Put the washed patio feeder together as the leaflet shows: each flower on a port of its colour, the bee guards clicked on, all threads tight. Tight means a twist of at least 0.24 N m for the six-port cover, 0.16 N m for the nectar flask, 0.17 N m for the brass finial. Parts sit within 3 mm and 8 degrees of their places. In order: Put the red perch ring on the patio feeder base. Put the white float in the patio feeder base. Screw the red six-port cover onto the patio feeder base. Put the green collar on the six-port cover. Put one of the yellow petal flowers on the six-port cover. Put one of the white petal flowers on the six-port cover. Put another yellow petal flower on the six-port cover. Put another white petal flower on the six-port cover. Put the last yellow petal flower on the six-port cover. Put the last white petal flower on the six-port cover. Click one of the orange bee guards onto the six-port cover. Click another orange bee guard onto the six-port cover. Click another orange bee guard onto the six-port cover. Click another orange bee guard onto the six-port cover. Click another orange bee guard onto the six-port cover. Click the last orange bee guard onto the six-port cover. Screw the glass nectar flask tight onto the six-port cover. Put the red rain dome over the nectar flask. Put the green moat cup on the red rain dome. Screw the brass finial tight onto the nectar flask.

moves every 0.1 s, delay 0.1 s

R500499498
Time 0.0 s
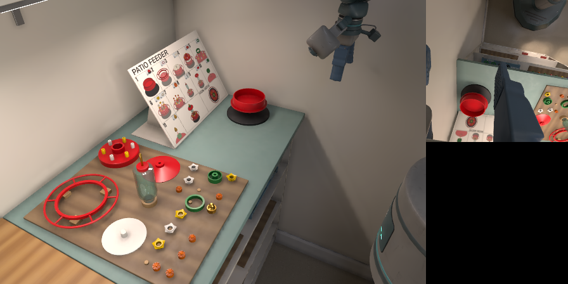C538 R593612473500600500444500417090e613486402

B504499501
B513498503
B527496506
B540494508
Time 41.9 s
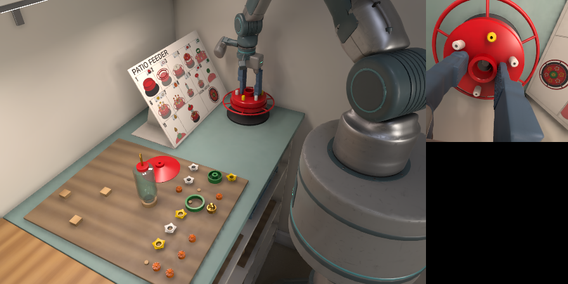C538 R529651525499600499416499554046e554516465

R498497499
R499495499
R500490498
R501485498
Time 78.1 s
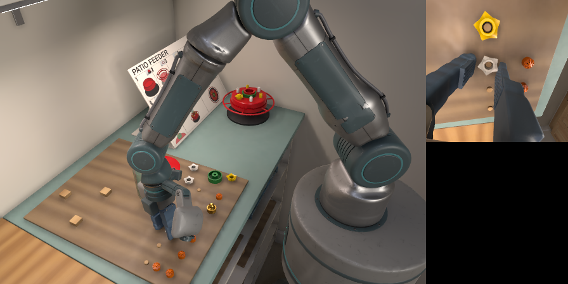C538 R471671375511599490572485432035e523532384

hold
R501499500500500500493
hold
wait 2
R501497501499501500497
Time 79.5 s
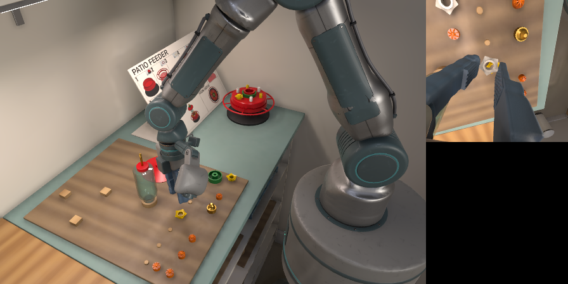C538 R479657397508599487554485417029e537523394

R523482562501513499500
R523486564501511499500
R523489565501510499500
R523491565501508499500
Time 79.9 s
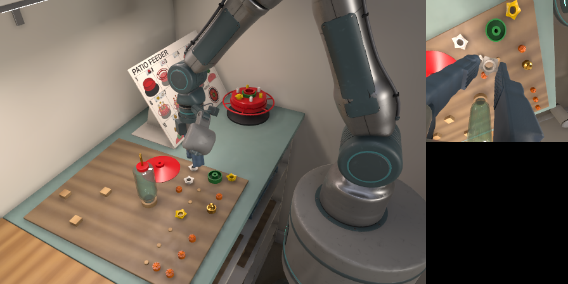C538 R488650423505599485537485408029e547520404

R523493565501507500500
R523495565501506500500
R522495565501506499500
R522496565501506499500
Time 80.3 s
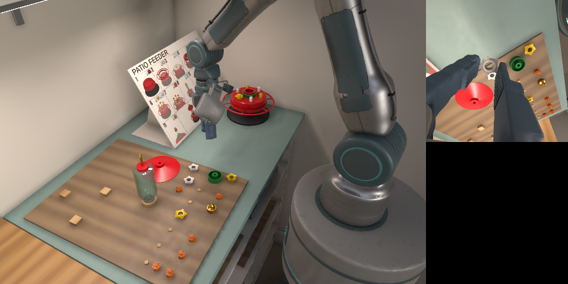C538 R497647451503599485526484405029e551521415

R522495565501506499500
R523496565502506499500
R522495565502506499500
R522495565501506500500
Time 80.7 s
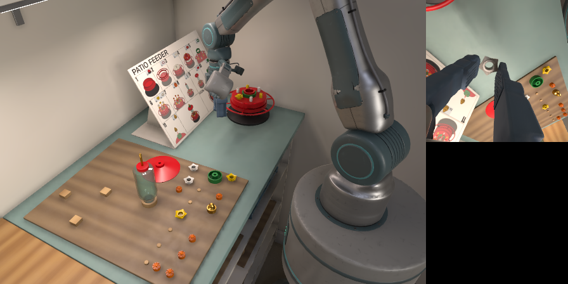C538 R506645478503599484517484403029e553525428

R522495565501505500500
R522496564501505499500
R520496559501505499500
R517497552501505500500
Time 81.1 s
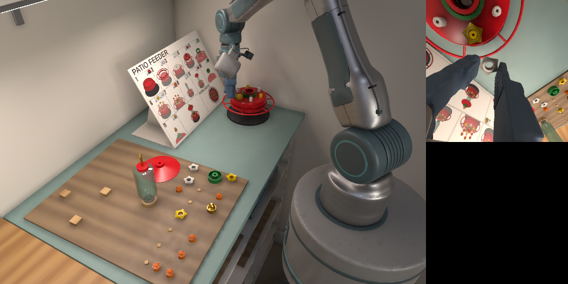C538 R515643505501599484509484402029e555533442

R512500537502504500500
R508503522
R503502509
hold
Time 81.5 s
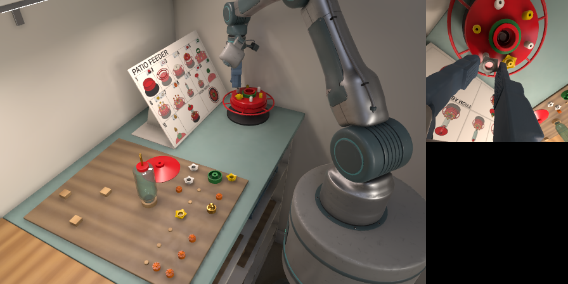C538 R521644522501599484504484401029e556541452

hold
hold
hold
hold
R500499497
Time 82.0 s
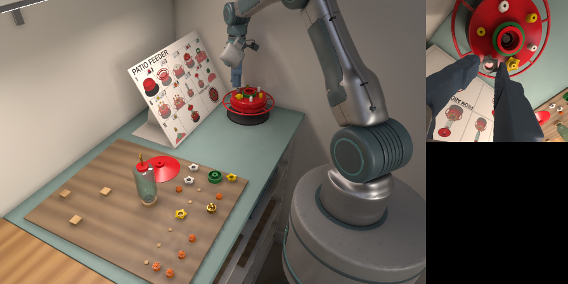C538 R521644523501599485504485401029e556541453

hold
hold
hold
R500502498500500499500
R501506498499500498500
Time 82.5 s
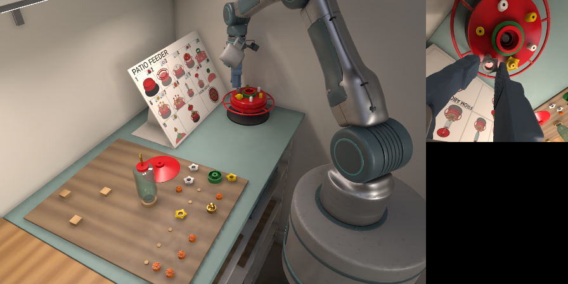C538 R521644523501599485504485401029e556541452

R501507499
R500505499
R500504498
R500505498
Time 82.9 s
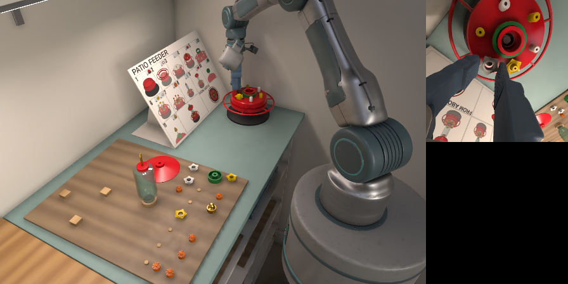C538 R521647523503599484504484401029e555543454

R501507498
R501508499
R500505499
R500501499
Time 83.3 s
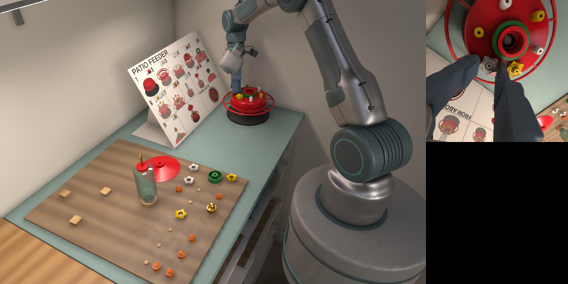C538 R521650523503599484504484401029e554544455

hold
hold
R500499498501500500506
hold
hold
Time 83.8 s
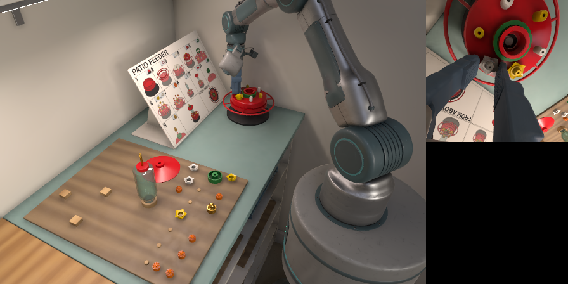C538 R521651523503599485504485401035e554544455

hold
R501494499
R500487499
R499481493500499500500
R497478482500496500500
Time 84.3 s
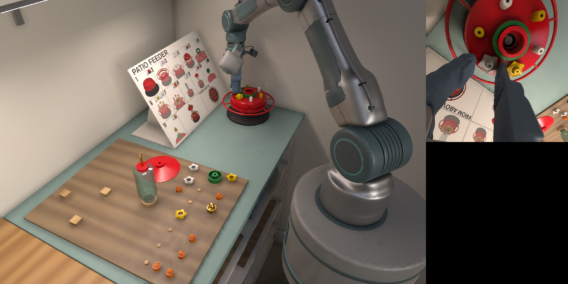C538 R521649523503599485504485401035e555543454

R495482465500493501500
R494490448500490501500
R495499438500490501500
R495506434500492500500
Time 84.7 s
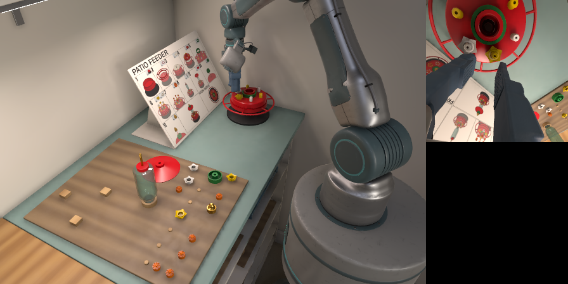C538 R519643510503599486513485402035e556534444

R496511434499494500500
R496513435499495500500
R497515436499496501500
R497516436499497501500
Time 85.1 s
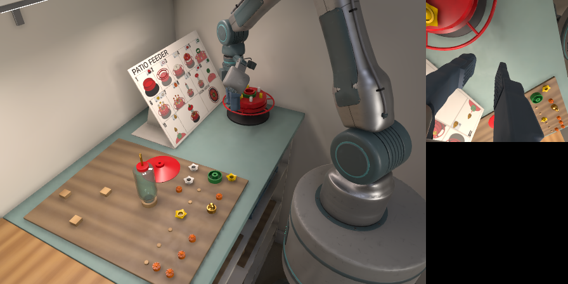C538 R517647483504599486523486404035e556525429

R498516435499497500500
R497516435499497500500
R497516436499496500500
R497516436499496501500
